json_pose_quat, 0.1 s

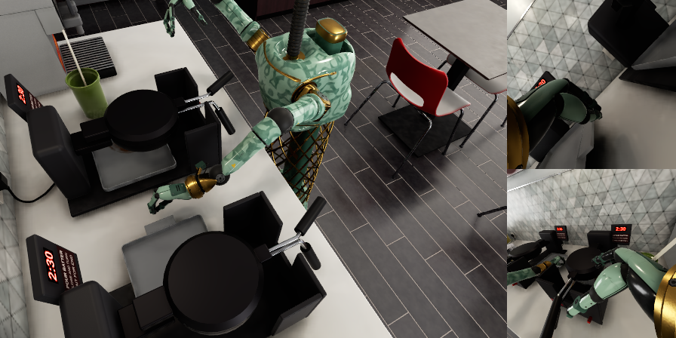R 374 -95 325, -6 79 -61, 100 5 -4, 81, tips 13 -10 103, 18 89 104, 3 90 105. L 636 274 60, 58 -5 -81, -81 7 -58, 0, tips 13 -33 105, 18 -42 105, 4 -42 106. Camera 644 763 856, -32 -50 -81, -89 46 6
{"right": {"position": [0.374, -0.095, 0.325], "rotation": [0.331, -0.624, -0.645, -0.293], "gripper": 0.081, "thumb": [0.013, -0.010, 0.103], "index": [0.018, 0.089, 0.104], "middle": [0.003, 0.090, 0.105]}, "left": {"position": [0.636, 0.274, 0.060], "rotation": [0.208, -0.643, 0.703, -0.224], "gripper": 0.000, "thumb": [0.013, -0.033, 0.105], "index": [0.018, -0.042, 0.105], "middle": [0.004, -0.042, 0.106]}}

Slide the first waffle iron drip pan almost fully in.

{"left": {"position": [0.637, 0.275, 0.039], "thumb": [0.014, -0.046, 0.100], "index": [0.017, -0.033, 0.102], "middle": [0.004, -0.038, 0.104]}}
